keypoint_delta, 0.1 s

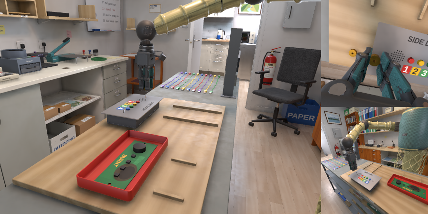R -56 251 975, 1 100 0, -39 0 -92, 22. Camera 367, 1 34 94, 100 -3 0

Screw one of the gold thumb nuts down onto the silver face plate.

R482504483488500500510500503
